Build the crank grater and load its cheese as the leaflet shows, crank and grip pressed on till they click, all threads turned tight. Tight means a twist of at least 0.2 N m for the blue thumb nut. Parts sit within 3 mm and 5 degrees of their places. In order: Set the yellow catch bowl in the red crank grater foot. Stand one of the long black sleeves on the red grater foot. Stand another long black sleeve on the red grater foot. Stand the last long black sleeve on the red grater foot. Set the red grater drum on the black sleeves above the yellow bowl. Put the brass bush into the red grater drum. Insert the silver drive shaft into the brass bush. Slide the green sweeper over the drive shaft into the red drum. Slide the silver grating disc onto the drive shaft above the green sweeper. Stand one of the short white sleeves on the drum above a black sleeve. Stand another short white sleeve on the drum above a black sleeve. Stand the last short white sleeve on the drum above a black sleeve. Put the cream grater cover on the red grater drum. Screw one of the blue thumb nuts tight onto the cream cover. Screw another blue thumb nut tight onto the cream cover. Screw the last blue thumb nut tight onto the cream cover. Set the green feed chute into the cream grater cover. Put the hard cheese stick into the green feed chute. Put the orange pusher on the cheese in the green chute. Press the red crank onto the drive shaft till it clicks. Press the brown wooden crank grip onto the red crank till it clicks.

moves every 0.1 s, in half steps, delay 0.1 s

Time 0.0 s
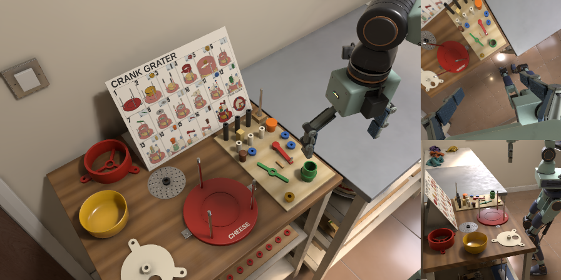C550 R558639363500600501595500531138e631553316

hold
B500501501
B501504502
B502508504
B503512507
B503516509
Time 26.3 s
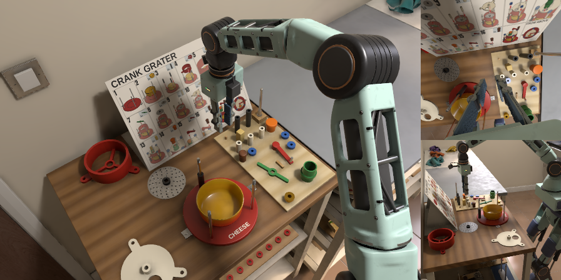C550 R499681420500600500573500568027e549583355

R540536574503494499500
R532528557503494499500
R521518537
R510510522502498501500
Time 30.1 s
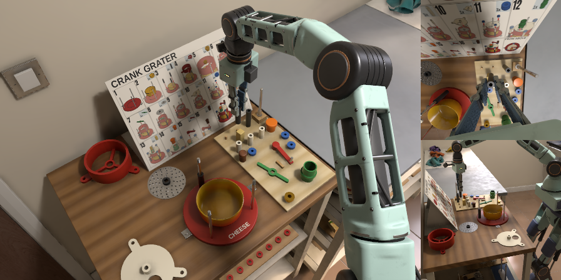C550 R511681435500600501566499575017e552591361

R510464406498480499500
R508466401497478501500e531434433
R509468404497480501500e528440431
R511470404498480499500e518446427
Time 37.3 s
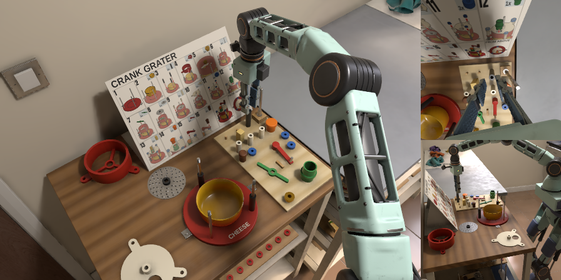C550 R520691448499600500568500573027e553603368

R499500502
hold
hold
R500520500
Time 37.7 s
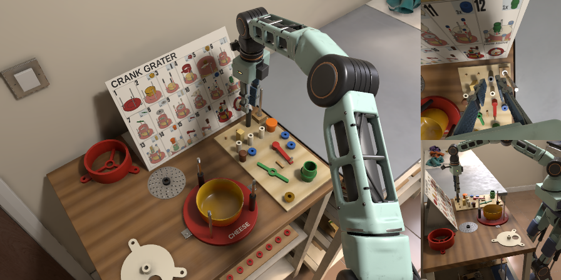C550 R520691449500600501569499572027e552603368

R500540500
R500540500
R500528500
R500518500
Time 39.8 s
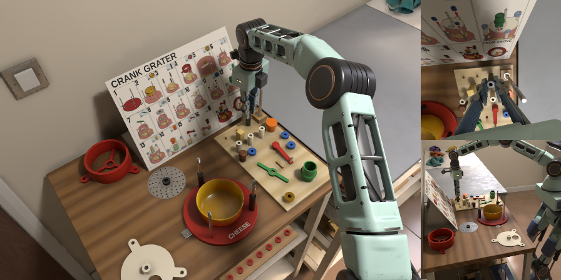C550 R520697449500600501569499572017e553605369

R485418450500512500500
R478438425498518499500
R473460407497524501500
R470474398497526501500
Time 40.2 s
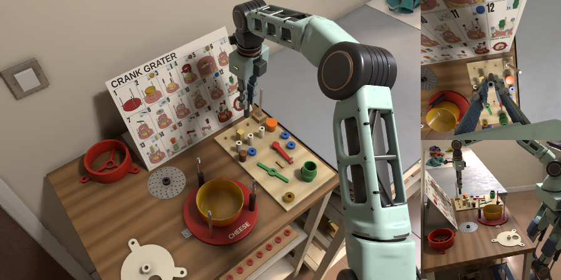C550 R517680439500600502574499567017e554590360

R468476397497526501500
R468476399498526499500
R468476399498526499500e496446435
R470476398497526501500
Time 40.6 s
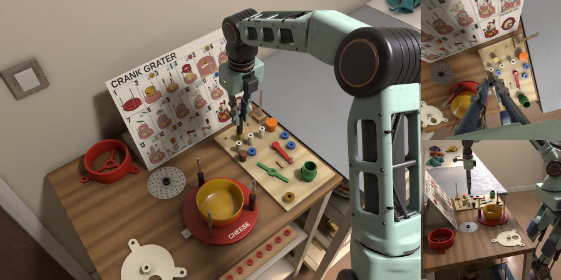C550 R510674417500600502586499551017e553574345

R470476398497526501500
R468476399497526501500
R468476399498526499500
R470476400498526499500
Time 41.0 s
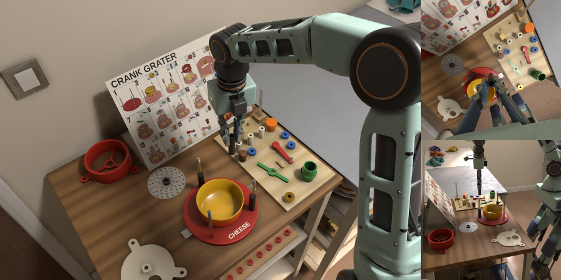C550 R504669394500600502594500533017e552563329

R470476400497524501500
R467476401497524501500
R467476401498526499500
R469476401498526499500
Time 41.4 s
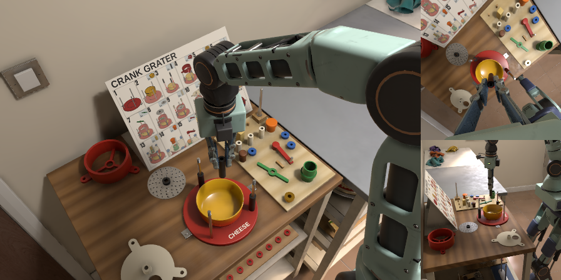C550 R497664372499600501599500514017e550556312

R471480407497524501500
R478488430497518501500
R485496454498512499500
R492502477
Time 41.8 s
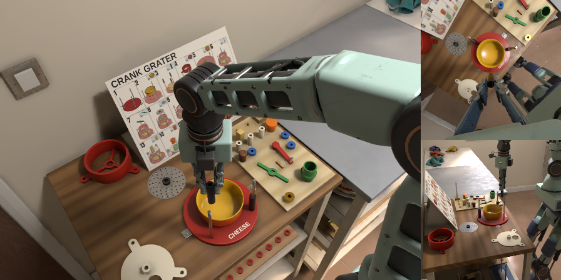C550 R491660353500600501600500497017e550553298

R496506489
hold
hold
R500500500
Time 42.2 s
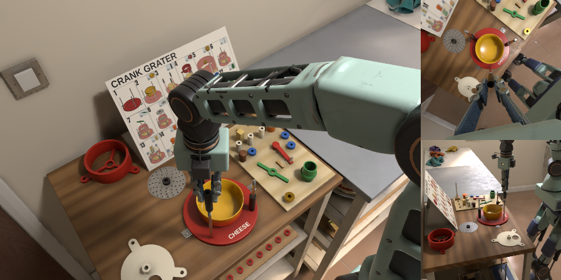C550 R490661350500600501600500494017e550553297

hold
R500502500
R498510499502500501500
R498518499501500503500
R500518500
R502512501
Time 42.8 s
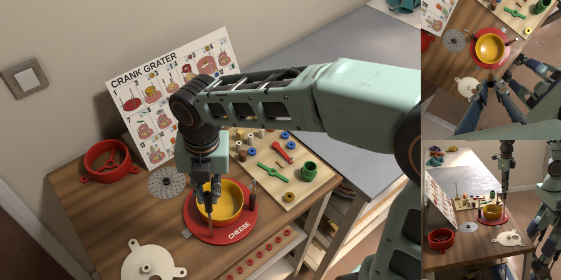C550 R489663349499600501600501495017e549553297

R500508500
R500506500
R500504500
hold
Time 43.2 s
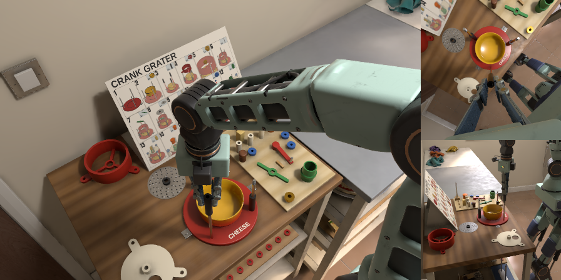C550 R490665350499600501600501494017e549553298

hold
R500526500
R500554500
R499568502
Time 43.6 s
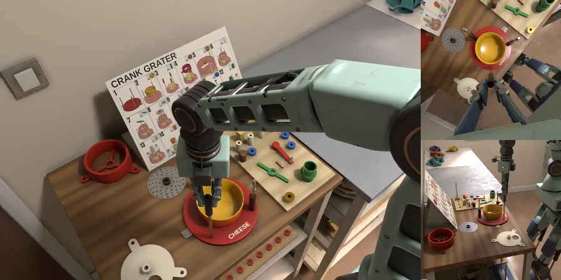C550 R490666350499600501600501494017e549554300

R500570500502500501504
R501570498
R500570500e484518556
R500570500
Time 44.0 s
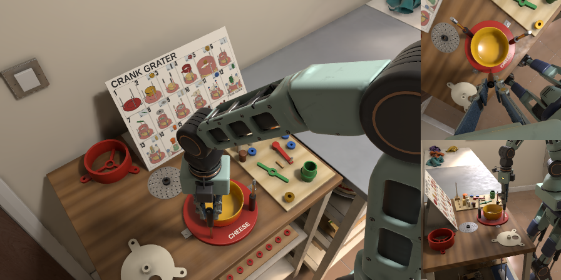C550 R490682350499600501600501495017e546556310

R500566500500500500500
R499552497
R500538500
R500522500
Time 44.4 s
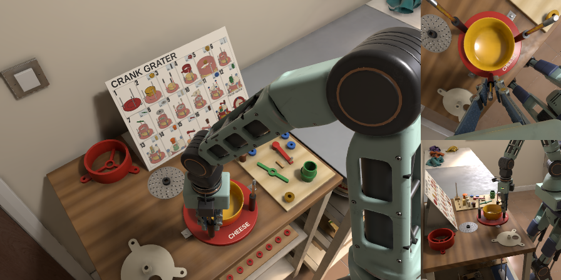C550 R489697349499600501600501495017e541560321

R500512500
hold
hold
hold
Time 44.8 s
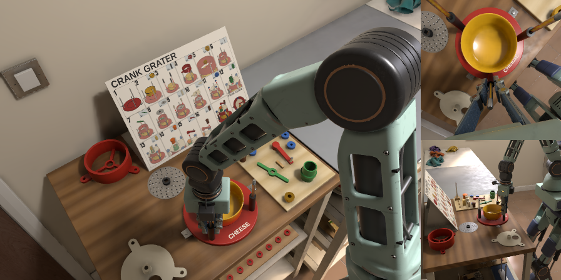C550 R489700350499600501600501495017e540562323

R500500500500500500510
hold
hold
hold
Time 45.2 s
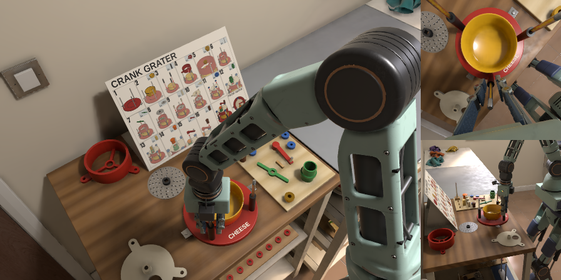C550 R489700350499600501600501495027e540562323

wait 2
R500464500
R500428500
R500406500
R497400501500500500503
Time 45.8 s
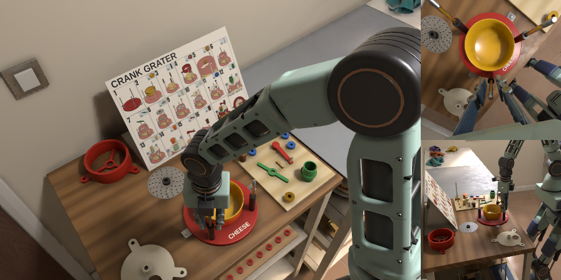C550 R489692350499600502600501495027e543559318

R489400506
R480414511500494500500
R468446519500482500500
R461482524500470500500
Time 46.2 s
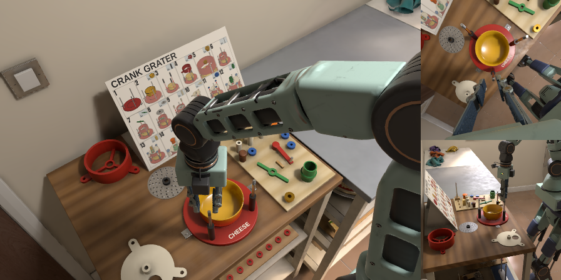C550 R487672351498600502600502496030e548555305

R454508530502464501500
R446518533503462503500e483522565
R444524534503462503500
R445524535503464503500
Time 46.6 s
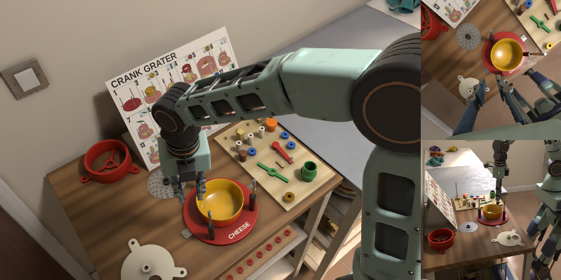C550 R479670356497600503598502517030e544558315

R444524534503464503500
R444524534503464503500
R443526536503462503500
R444526534503462503500
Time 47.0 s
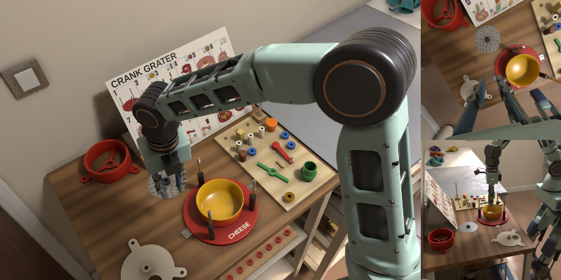C550 R465676364495600503588503547030e539565328

R444524534505464504500
R444524534505464504500
R445524535503464503500
R445524535503464503500
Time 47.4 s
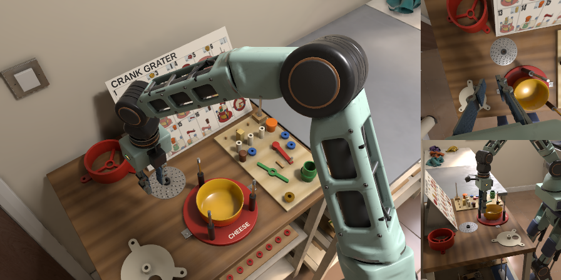C550 R453682372492600503572504570030e531573339

R444524534505464504500e473550543
R444524533505464504500
R444524534503464503500
R444524534503464503500
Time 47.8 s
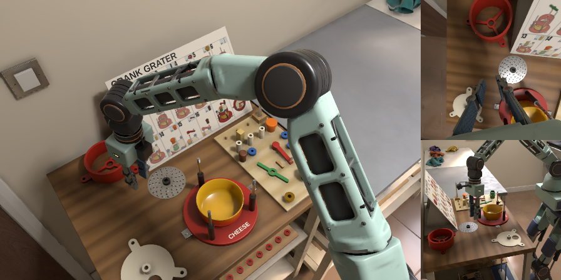C550 R441687380489599503550503586030e525585348

R444524533503464503500
R444524534503464503500
R442524534504464506500
R441524535504462506500
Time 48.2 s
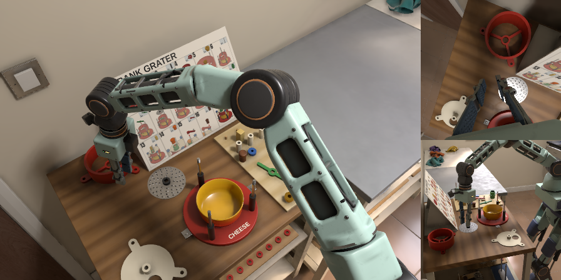C550 R429692387487599501525502597030e516598354

R446522533505464504500
R448522530503468503500
R459518524503476503500
R473512517504484502500
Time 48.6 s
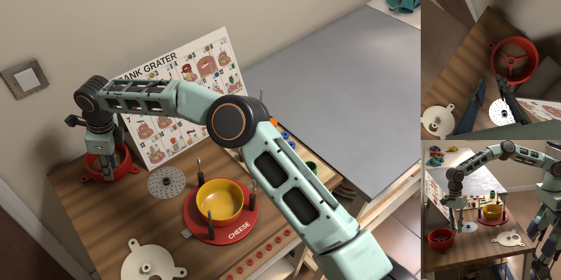C550 R417697394484599499498501600030e505614355

R484504511504490502500
R491502505502494501500
R497502503
hold
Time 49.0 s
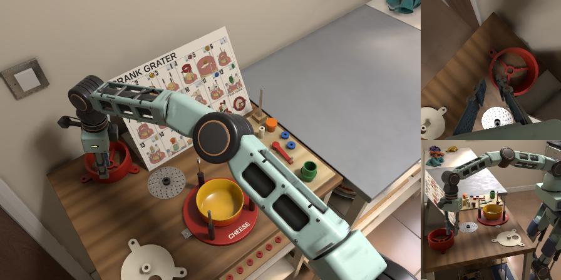C550 R413699397484599499489500599030e500621354

hold
hold
R496522500
R494544499
R494548499
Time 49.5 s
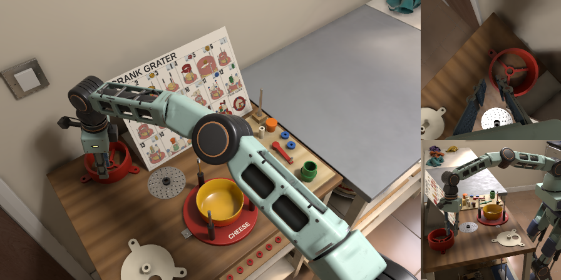C550 R413701397484599499489499599030e499622354

R496532500
R496520498
R498512499
hold
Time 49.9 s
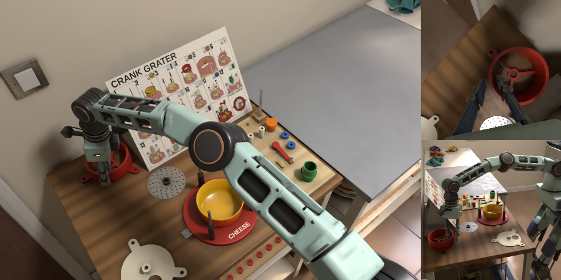C550 R412709397484599499489500599030e498627354

R500502500
hold
R500500500500500500470
hold
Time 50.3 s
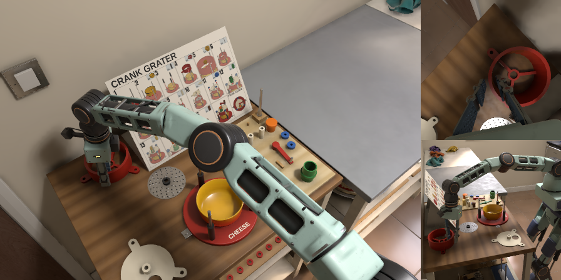C550 R411709397484599499489499599030e498627354

hold
hold
hold
hold
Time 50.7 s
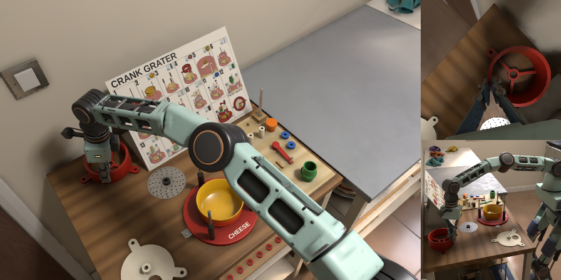C550 R412709397484599499489500599007e498627354

hold
hold
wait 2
R497466497
R497432488
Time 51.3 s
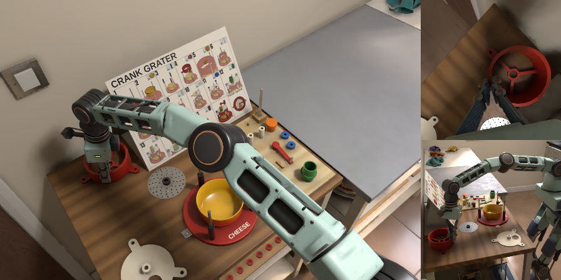C550 R412709397484599498489500599006e498627354

R506410472502506501500e525432502
R518410458500510500500e544414504
R529414447500512500500
R538424438500514500500
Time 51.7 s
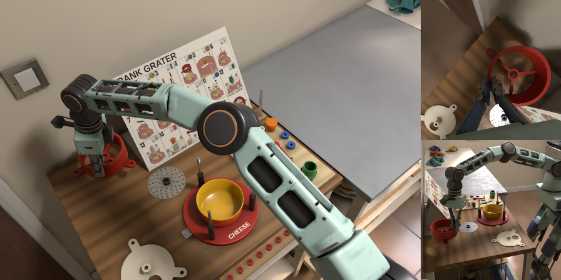C550 R413693391484599499493499600006e503614353

R546432435500516500500
R550434441498518499500
R549448453498524499500
R540464467498530499500
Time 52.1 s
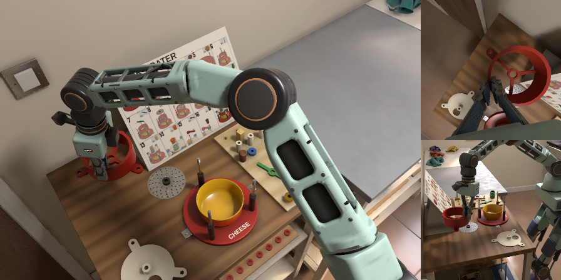C550 R423676377483599502507499600006e515592350

R538474477498534499500
R538474482501536498500
R542476483501536498500
R542478483500536500500
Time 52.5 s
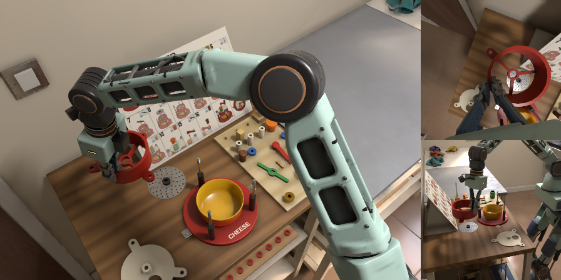C550 R432671372484599506532500595006e523581343

R545482487500536500500
R544482489501534498500e528468471
R543484491501534498500
R545486491501536498500
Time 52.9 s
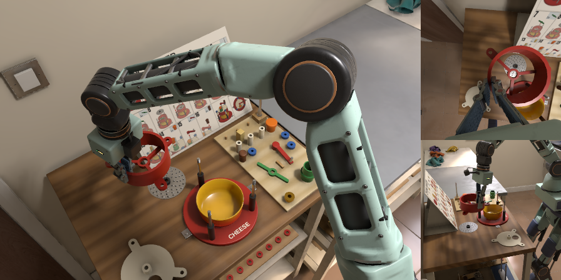C550 R441667368486599509556500583006e529572336

R549490493500536500500
R551492494500536500500
R554494497501536498500
R555494498501534498500
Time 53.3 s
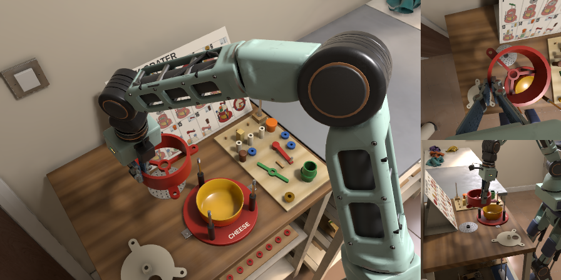C550 R452665367488599512577501564006e535566328

R557498499501534498500
R560502502501536498500
R559504504501536498500
R559506504499534497500
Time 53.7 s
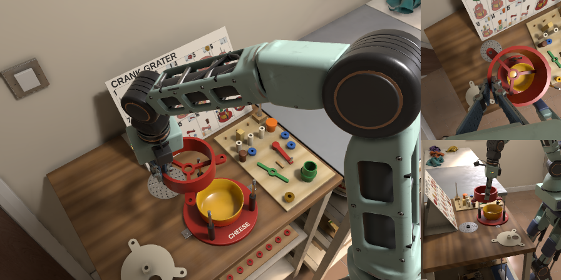C550 R464666367492599515591501541006e540561320

R557506503499534497500
R555504504500532500500
R540502504501522498500
R527502503501514498500
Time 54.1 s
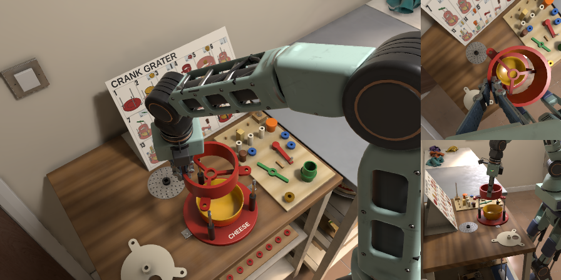C550 R476667368496599516598502518006e544558314

R514502502501510498500
R508500501501506498500
R504498500
hold
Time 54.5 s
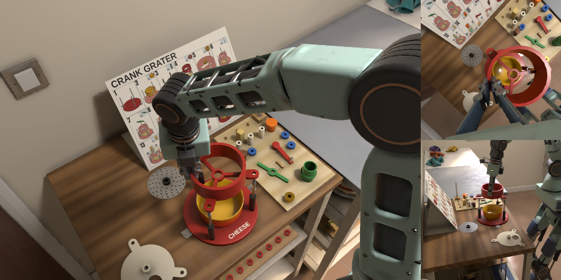C550 R479667369497599516599501512006e545557312

hold
R501508498499502502500
R503518499498506504500
R503518499
R500510500
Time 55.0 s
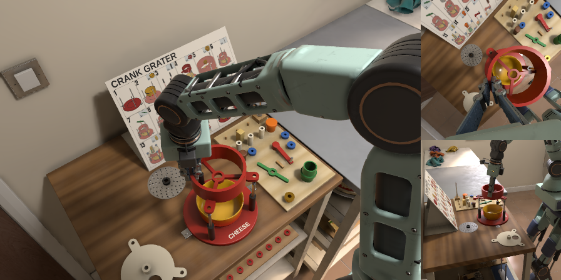C550 R479669368496599516599502510006e545557313

R500510500
R500514500
hold
hold
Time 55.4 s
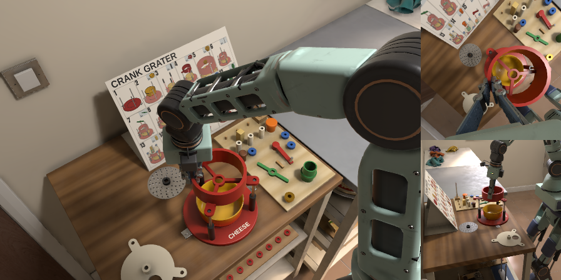C550 R480672369496599516600503509006e544558314

R501498498
hold
R500502500
R500510500
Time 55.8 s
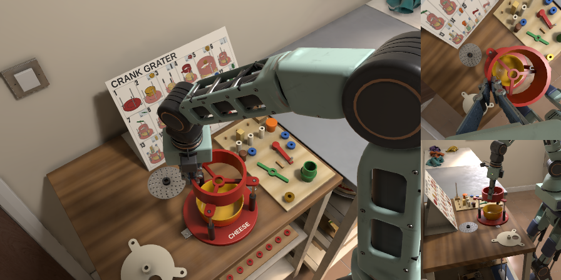C550 R479673368496599516600503509006e544558314

R501518498
R500518500500500500500
R500514500
hold
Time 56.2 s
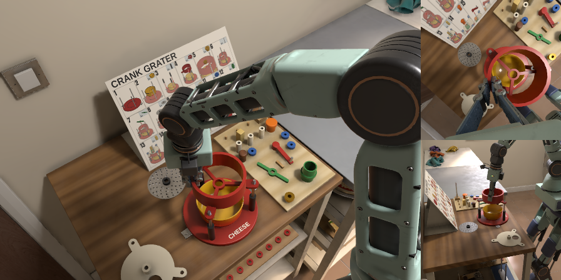C550 R479676368496599516600503509006e543558316

hold
R500498500
hold
R500502500
R500520500
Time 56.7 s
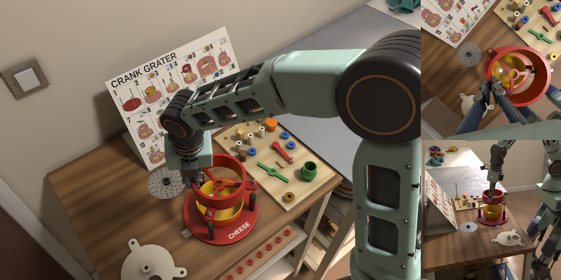C550 R479677368495599516600503509006e543559317

R500540500e493510527
R500546500
R502538501
R501526498
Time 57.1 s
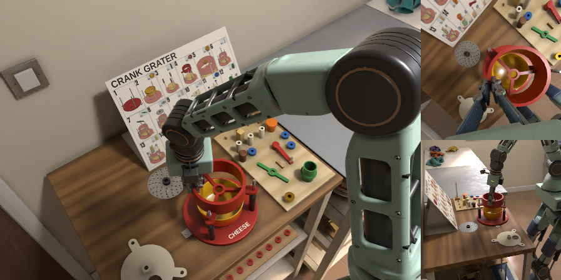C550 R479683369495599516600503509006e541561321

R501516498
R501508498
R503504497
hold
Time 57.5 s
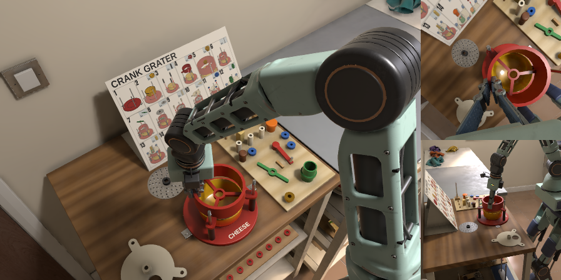C550 R479689368495599516600503509006e540562323

R503500499
hold
hold
R503500499500500500516
hold
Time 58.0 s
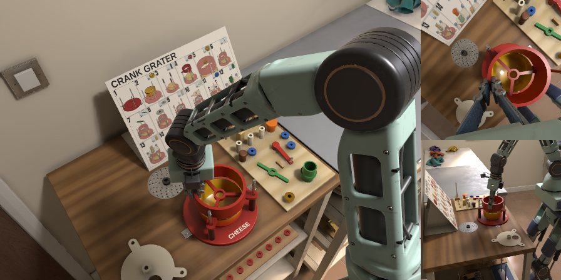C550 R479689368495599516600503509006e540562323

hold
hold
hold
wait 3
R500464500
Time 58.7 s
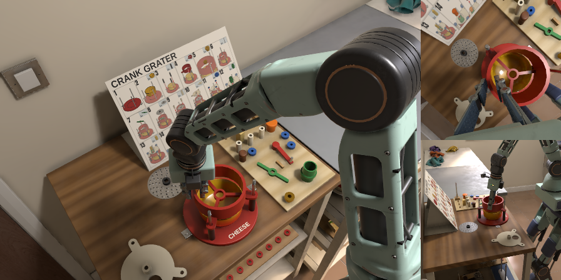C550 R480689368495599516600503509022e540562323

R504430500500500500517
R527416503498500499500
R553428508496498498500
R580456511494498499500
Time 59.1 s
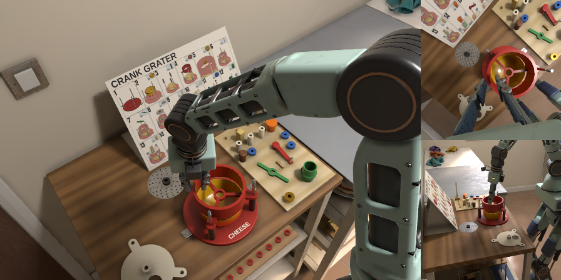C550 R482677368496599515600503509031e544558316

R599484513492498499500
R605498515493498497500
R605502515493498497500
R604502512493498497500
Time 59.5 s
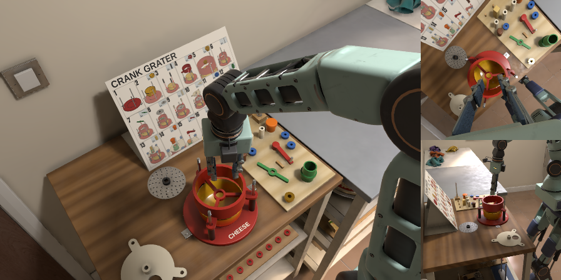C550 R499671371496599511599503511039e551555306

R606502513493498497500
R607502516493498497500
R603504514493498497500
R598520514493498495500
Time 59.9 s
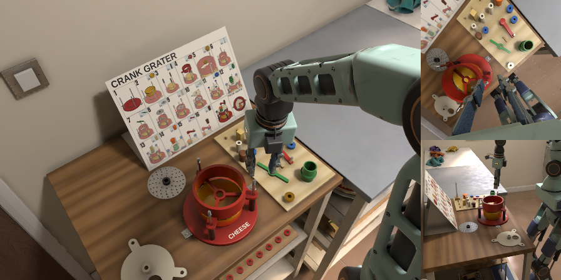C550 R525672375497600506599502512039e555554303

R585540511493498495500
R558568508
R526590505e524520569
R508600501
